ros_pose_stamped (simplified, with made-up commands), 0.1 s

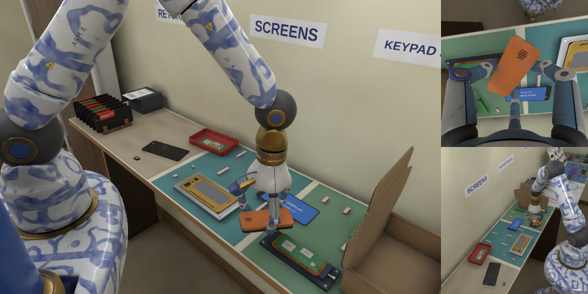R 57 -431 894, 0 1 -100, 100 3 0, 62, tips 0 -40 147, 32 21 146, -32 21 146. Base. Camera -416 -290 1360, 85 -8 -51, -10 -100 -1
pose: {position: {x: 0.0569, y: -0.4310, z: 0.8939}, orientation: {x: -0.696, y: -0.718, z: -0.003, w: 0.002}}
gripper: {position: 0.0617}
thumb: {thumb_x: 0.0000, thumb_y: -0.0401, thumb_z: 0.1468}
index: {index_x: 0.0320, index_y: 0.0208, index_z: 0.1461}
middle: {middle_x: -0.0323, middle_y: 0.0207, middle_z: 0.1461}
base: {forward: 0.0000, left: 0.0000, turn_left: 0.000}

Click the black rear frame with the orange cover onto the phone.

pose: {position: {x: 0.0443, y: -0.4450, z: 0.8960}, orientation: {x: -0.781, y: -0.624, z: 0.000, w: 0.005}}
gripper: {position: 0.0470}
thumb: {thumb_x: 0.0000, thumb_y: -0.0322, thumb_z: 0.1446}
index: {index_x: 0.0282, index_y: 0.0165, index_z: 0.1452}
middle: {middle_x: -0.0284, middle_y: 0.0165, middle_z: 0.1452}
